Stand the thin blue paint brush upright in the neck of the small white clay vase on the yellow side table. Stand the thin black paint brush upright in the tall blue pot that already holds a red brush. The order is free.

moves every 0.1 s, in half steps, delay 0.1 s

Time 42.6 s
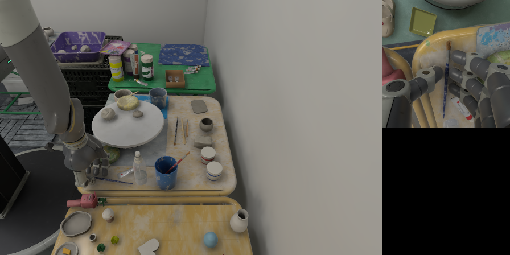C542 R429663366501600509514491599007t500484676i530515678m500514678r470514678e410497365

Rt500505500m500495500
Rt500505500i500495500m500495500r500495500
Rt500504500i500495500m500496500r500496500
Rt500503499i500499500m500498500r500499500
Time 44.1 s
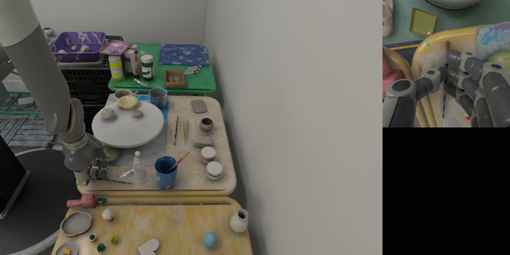C542 R429663366501600509514491599000t500491676i530508678m500509679r470507677e410497365

hold
Rr500499500
Rt500505498
Ri500499500m500494498r500498500
Rt500506497r500498499
Rm500493497
hold
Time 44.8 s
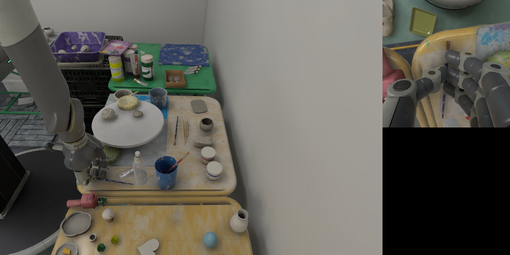C542 R429663366501600509514491599000t500492675i530506677m500510680r470505677e410497365

Rt500509496i500497499m500491496r500498499
Rr500498499
Rt500504498i500501500m500494497r500501500
Rt500494500i500508501m500501498r500508501
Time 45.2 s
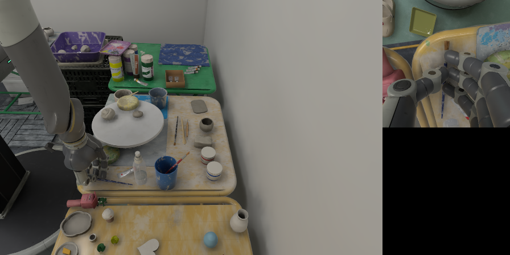C542 R429663366501600509514491599000t500493675i530505677m500511679r470504677e410497365

Rt500488501i500512502m500506499r500513502
Rt500488501i500511501m500506499
hold
Rr500503500
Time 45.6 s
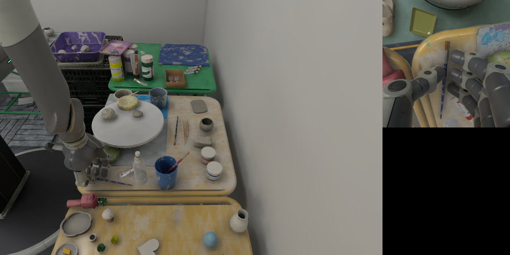C542 R429663366501600509514491599008t500484676i530515678m500515678r470515678e410497365

hold
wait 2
Rt500505500i500495500m500495500r500495500
hold
Rt500505500i500495500m500495500r500495500
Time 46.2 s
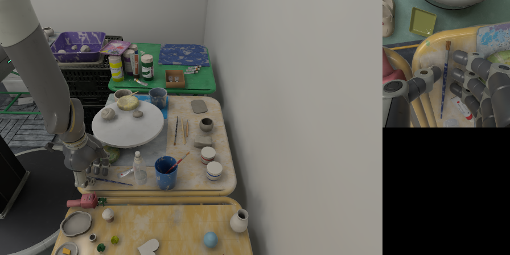C542 R429663366501600509514491599013t500481676i530517678m500517678r470517678e410497365

Rt500505500i500495500m500495500r500494500
Rt500505500i500495500m500495500r500495500
Rt500505500i500495500m500495500r500495500
Rt500503499i500499499m500498499r500498499
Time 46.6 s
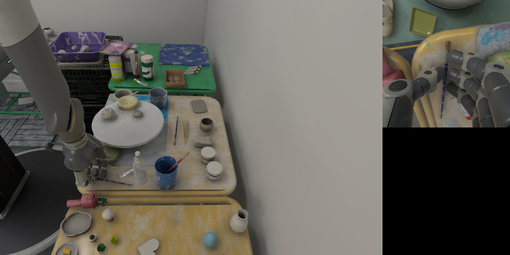C542 R429663366501600509514491599000t500487676i530510678m500510678r470510678e410497365

Rt500510496i500495498m500494498r500494498
Rt500518492i500491497m500490496r500491496
Rt500522488i500489495m500487494r500489495
Rt500520489i500492496
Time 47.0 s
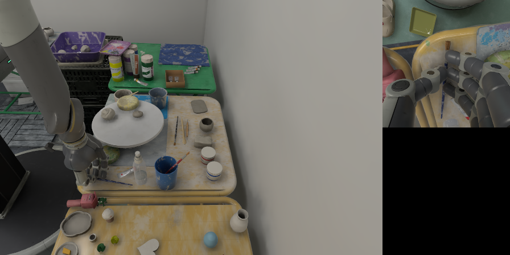C542 R429663366501600509514491599000t500492675i530505676m500510678r470504677e410497365

R500502500t500518490
hold
Ri500495498
hold
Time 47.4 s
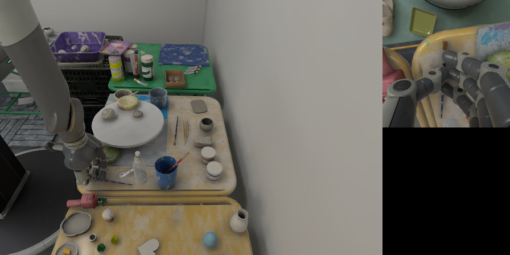C542 R429662366501600509514491599000t500493675i530502675m500511678r470502675e410497365

hold
hold
R500498500
R500494500
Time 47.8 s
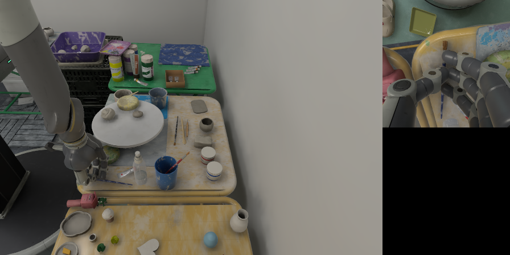C542 R429662366501600509514491599000t500493675i530502675m500511678r470502675e410497365

R499486498
R499478498
R499466496
R499454496501502502500
